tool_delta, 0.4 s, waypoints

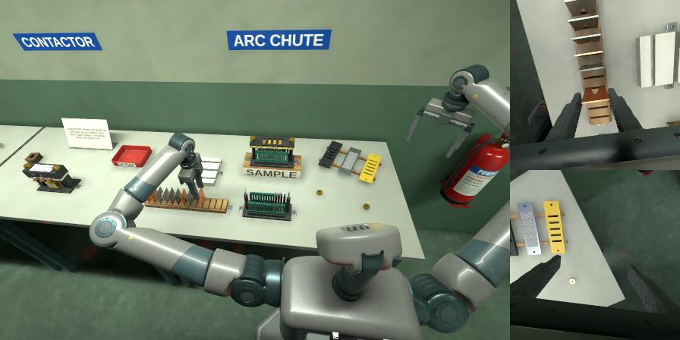R 611 646 696, 0 100 0, 73 0 -68, 128. L -285 815 651, 0 100 0, 13 0 99, 50. Base. Camera 923, -4 73 68, 100 6 0

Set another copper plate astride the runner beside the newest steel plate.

R500501500500500499500 L473500427500500500490 B500501500
